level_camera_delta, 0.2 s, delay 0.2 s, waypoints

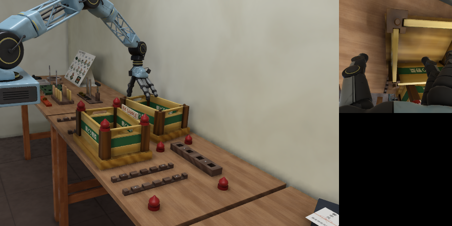R -153 475 1839, 7 100 -7, 71 -10 -70, 149, tips 0 -87 177, 30 124 157, 0 85 179, -30 124 157. Base. Camera 648, 2 30 95, 100 -7 0

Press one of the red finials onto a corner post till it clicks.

R506454452500500500472t500513500i500500500m500483499r500500500 B500500501
